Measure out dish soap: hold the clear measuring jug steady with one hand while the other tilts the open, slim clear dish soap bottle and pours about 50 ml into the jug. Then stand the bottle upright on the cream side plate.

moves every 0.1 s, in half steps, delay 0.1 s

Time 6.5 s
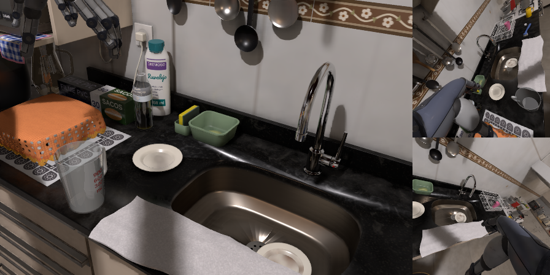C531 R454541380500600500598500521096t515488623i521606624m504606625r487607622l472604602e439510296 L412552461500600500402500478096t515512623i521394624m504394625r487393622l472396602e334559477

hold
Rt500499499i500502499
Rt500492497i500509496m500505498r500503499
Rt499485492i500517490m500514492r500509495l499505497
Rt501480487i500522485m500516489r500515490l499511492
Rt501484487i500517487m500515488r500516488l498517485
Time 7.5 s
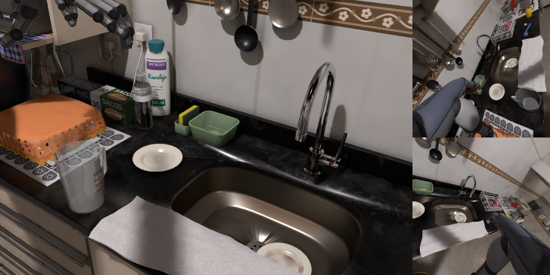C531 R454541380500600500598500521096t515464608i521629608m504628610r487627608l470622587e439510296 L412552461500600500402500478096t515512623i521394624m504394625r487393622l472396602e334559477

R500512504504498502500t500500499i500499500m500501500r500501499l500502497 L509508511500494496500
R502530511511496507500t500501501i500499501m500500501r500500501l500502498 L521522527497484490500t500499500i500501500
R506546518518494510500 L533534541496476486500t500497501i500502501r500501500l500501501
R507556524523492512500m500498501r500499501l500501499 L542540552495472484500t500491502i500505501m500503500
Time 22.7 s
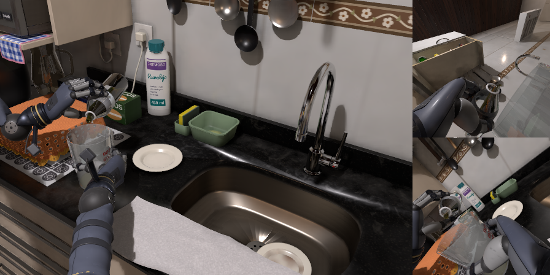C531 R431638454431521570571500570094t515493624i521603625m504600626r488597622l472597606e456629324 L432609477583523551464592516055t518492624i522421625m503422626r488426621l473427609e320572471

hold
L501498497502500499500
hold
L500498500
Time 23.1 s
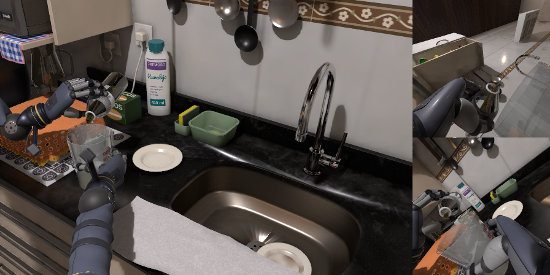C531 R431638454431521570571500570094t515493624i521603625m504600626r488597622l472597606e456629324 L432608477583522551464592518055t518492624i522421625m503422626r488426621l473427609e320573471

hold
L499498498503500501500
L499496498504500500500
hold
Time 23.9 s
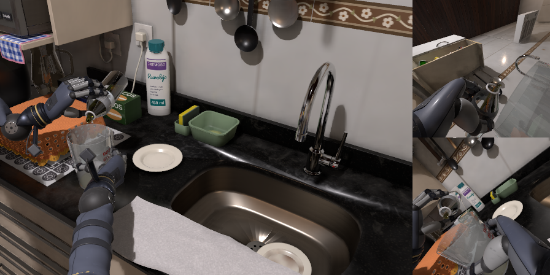C531 R431638454431521570571500570094t515493624i521603625m504600626r488597622l472597606e456629324 L432608477583521552465591520055t518492624i522421625m503422626r488426621l473427609e320573471

L501498497503500501500
hold
hold
hold
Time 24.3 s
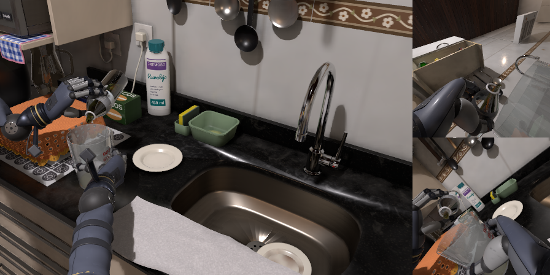C531 R431638454431521570571500570094t515493624i521603625m504600626r488597622l472597606e456629324 L432608477583520552465591521055t518492624i522421625m503422626r488426621l473427609e320572471

L499496498503500498500
L499496498506500499500
hold
Rm501494500r499498500
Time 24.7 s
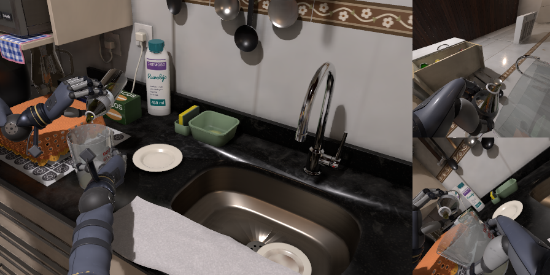C531 R431638454431521570571500570094t515493624i521603625m504600626r488597622l472597606e456629324 L432607477583518553465591524055t518492624i522421625m503422626r488426621l473427609e320573471

hold
hold
L499496498502500499500
L499496498504500500500
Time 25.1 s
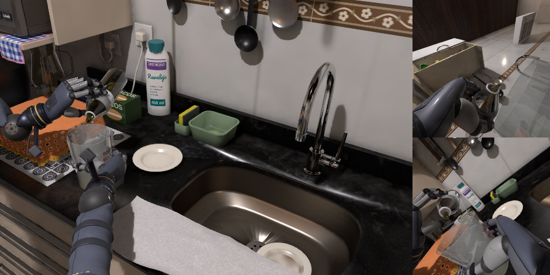C531 R431638454431521570571500570094t515493624i521603625m504600626r487597622l472597606e456629324 L432607477583518553465591524055t518492624i522421625m503422626r488426621l473427609e320573471

hold
hold
hold
hold
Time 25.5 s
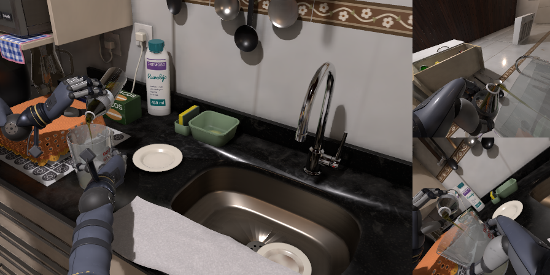C531 R431638454431521570571500570094t515493624i521603625m504600626r487597622l472597606e456629324 L432607477583517553465590525055t518492624i522421625m503422626r488426621l473427609e320572471

hold
hold
hold
hold
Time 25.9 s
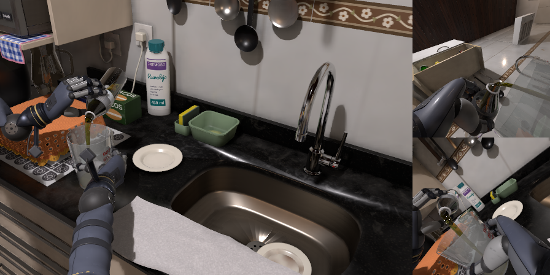C531 R431638454431521570571500570094t515493624i521603625m504600626r487597622l472597606e456629324 L431607477583517553465590525055t518492624i522421625m503422626r488426621l473427609e320572471

L501506502487500501500
L501516506473500505500
L500520504466500506500
L500518504466500506500e493502492
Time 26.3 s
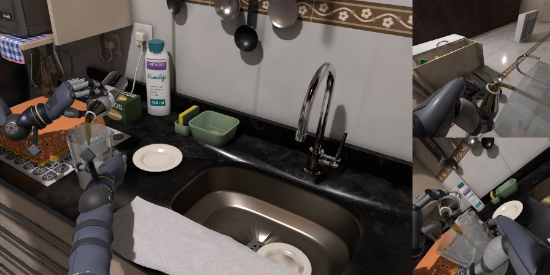C531 R431638454431521570571500570094t515493624i521603625m504600626r487597622l472597606e456629324 L432610478583526550463592513055t518492624i522421625m503422626r488426621l473427609e320572471

L501512502469500507500
L498506501471500506500
L499502498481500504500
L500500500
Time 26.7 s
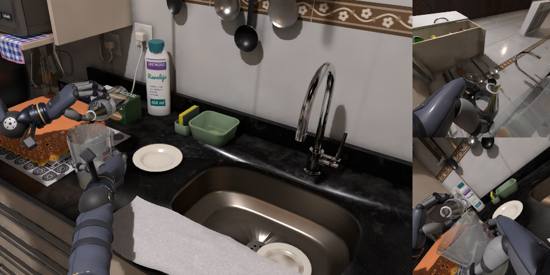C531 R431638454431521570571500570094t515493624i521603625m504600626r487597622l472597606e456629324 L432613478581540542460591491055t518492624i522421625m503422626r488426621l473427609e318571469

hold
hold
Rt501518503m500493500r501497500
hold
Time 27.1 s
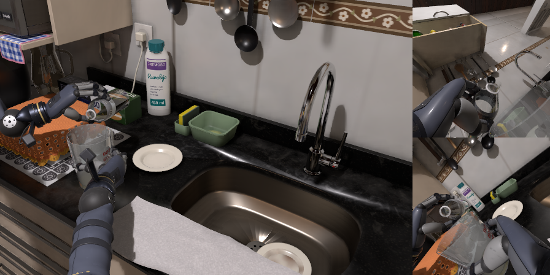C531 R431638454431521570571500570094t515493624i521603625m504600626r487597622l472597606e456629324 L432613478581541542459591491055t518492624i522421625m503422626r488426621l473427609e318571469

hold
L498500501
hold
hold
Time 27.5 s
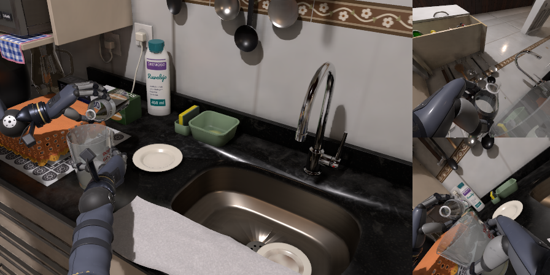C531 R431638454431521570571500570094t515493624i521603625m504600626r488596621l472597606e456629324 L432613478581541542459591491055t518492624i522421625m503422626r488426621l473427609e318571469

hold
hold
L501500502489500502500
L501502506479500503500
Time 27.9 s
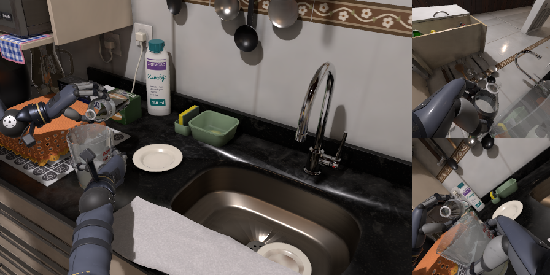C531 R431638454431521570571500570094t515493624i521603625m504600626r488596621l472597606e456629324 L432613478581541542459591490055t518492624i522421625m503422626r488426621l473427609e318571468

L501504509473500505500
L502504511468500505500
L503504510466500506500
L508504509466498506500
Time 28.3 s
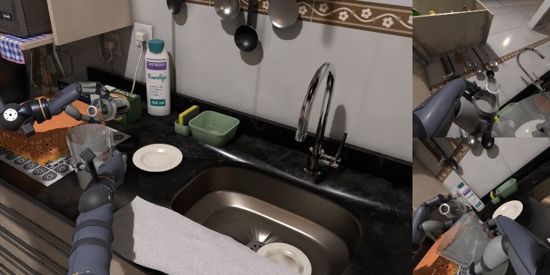C531 R431638454431521570571500570094t515493624i521603625m504600626r488596621l472597606e456629324 L432615480579553531456584469055t518492624i522421625m503422626r488426621l473427609e316569466

L517500509465498504500
L526496508466496501500
L532492507466494501500
L535492505466494501500
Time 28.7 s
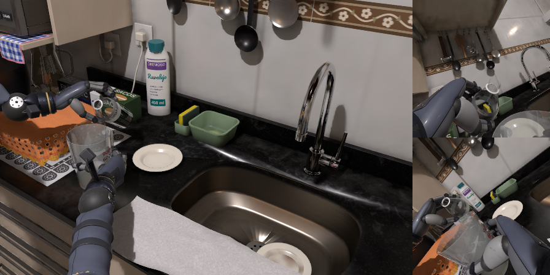C531 R431638454431521570571500570094t515493624i521603625m504600626r488596621l472597606e456629324 L437615482577561517455572447055t518492624i522421625m503422626r488426621l473427609e318568468

L537492504468494500500
L537492504468492500500
L537492504466492501500
L540492505466492501500
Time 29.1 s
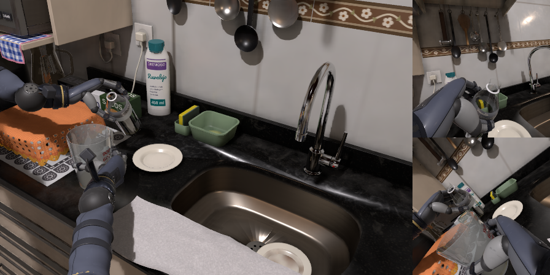C531 R431638454431521570571500570094t515493624i521603625m504600626r488596621l472597606e456629324 L444614483576564506457557430055t518492624i522421625m503422626r488426621l473427609e323568472

L541494504468492500500
L541498504468492500500
L542500501467492503500
L544500500467490503500
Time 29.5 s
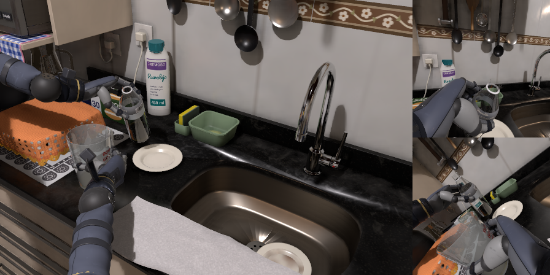C531 R431638454431521570571500570094t515493624i521603625m504600626r488596621l472597606e456629324 L453613483576565493461537415055t518492624i522421625m503422626r488426621l473427609e331568478

L546502499467490503500
L545506497468492505500
L538514498472492503500
L532526500476494502500
